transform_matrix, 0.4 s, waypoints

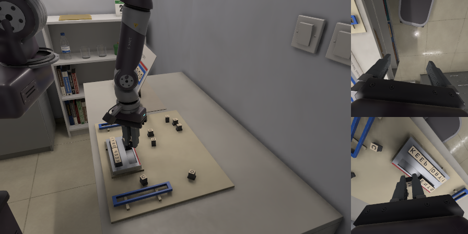R 90 -416 906, 0 0 -100, 38 93 0, 17. L 350 -16 1031, 0 0 -100, 0 100 0, 94. Base. Camera -559 -495 1381, 86 -8 -51, -9 -100 2
right matrix: -0.925 0.379 -0.002 0.090 0.379 0.925 0.004 -0.416 0.004 0.003 -1.000 0.906; gripper: 0.017
left matrix: -1.000 0.000 -0.001 0.350 0.000 1.000 0.002 -0.016 0.001 0.002 -1.000 1.031; gripper: 0.094
base: 0.000 0.000 0.000

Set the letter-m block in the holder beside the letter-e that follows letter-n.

right matrix: -0.974 -0.227 0.001 0.103 -0.227 0.974 0.008 -0.405 -0.002 0.008 -1.000 0.901; gripper: 0.012
left matrix: -1.000 0.000 -0.001 0.350 0.000 1.000 0.001 -0.016 0.001 0.001 -1.000 1.031
